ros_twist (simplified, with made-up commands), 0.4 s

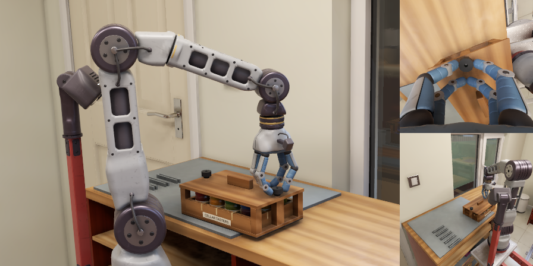R 610 -163 111, 0 -1 -100, -98 22 0, 25, tips 18 -21 146, 18 21 147, -18 7 142, -18 -7 142. Base. Camera -418 -1314 601, 56 80 -22, 81 -58 -5

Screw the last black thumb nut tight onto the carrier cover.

twist: {linear: {x: -0.029, y: -0.004, z: 0.000}, angular: {x: 0.00, y: 0.00, z: 1.65}}
gripper: {position: 0.040}
thumb: {thumb_x: 0.000, thumb_y: -0.020, thumb_z: 0.001}
index: {index_x: 0.000, index_y: 0.021, index_z: 0.001}
middle: {middle_x: 0.000, middle_y: 0.041, middle_z: 0.008}
ring: {ring_x: 0.000, ring_y: -0.043, ring_z: 0.009}
cmd_vel: {linear: {x: 0.000, y: 0.000}, angular: {z: 0.000}}
